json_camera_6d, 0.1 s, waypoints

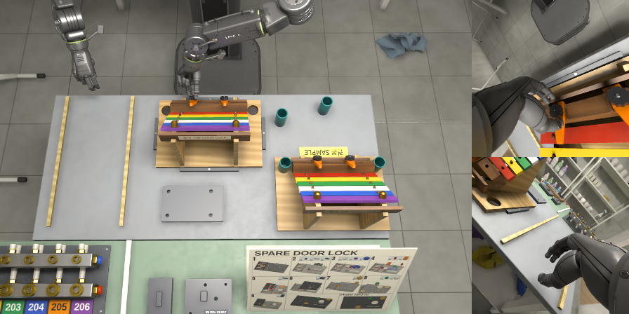R -460 -248 1313, 0 43 90, 20 89 -42, 30, tips 13 18 104, 20 61 105, 5 61 106, -8 34 56, -18 33 50. L -136 -203 1292, 1 94 34, 40 31 -86, 37, tips 13 -15 104, 20 -64 105, 5 -64 105, -8 -34 53, -18 -33 48. Base. Camera 1246, 0 -34 -94
{"right": {"position": [-0.460, -0.248, 1.313], "rotation": [0.979, -0.182, 0.085, 0.201, 0.886, -0.418], "gripper": 0.030, "thumb": [0.013, 0.018, 0.104], "index": [0.020, 0.061, 0.105], "middle": [0.005, 0.061, 0.106], "ring": [-0.008, 0.034, 0.056], "little": [-0.018, 0.033, 0.050]}, "left": {"position": [-0.136, -0.203, 1.292], "rotation": [0.917, -0.147, 0.372, 0.400, 0.309, -0.863], "gripper": 0.037, "thumb": [0.013, -0.015, 0.104], "index": [0.020, -0.064, 0.105], "middle": [0.005, -0.064, 0.105], "ring": [-0.008, -0.034, 0.053], "little": [-0.018, -0.033, 0.048]}, "base": [0.000, 0.000, 0.000]}

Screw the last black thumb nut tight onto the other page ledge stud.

{"right": {"position": [-0.461, -0.248, 1.314], "rotation": [0.978, -0.191, 0.086, 0.209, 0.884, -0.418], "gripper": 0.031, "thumb": [0.013, 0.018, 0.104], "index": [0.020, 0.060, 0.105], "middle": [0.006, 0.061, 0.105], "ring": [-0.009, 0.033, 0.055], "little": [-0.018, 0.033, 0.049]}, "left": {"position": [-0.137, -0.204, 1.292], "rotation": [0.122, -0.344, 0.931, 0.992, 0.038, -0.116], "gripper": 0.036, "thumb": [0.012, -0.014, 0.104], "index": [0.020, -0.063, 0.105], "middle": [0.005, -0.064, 0.105], "ring": [-0.008, -0.034, 0.054], "little": [-0.018, -0.033, 0.050]}, "base": [0.000, 0.000, 0.000]}
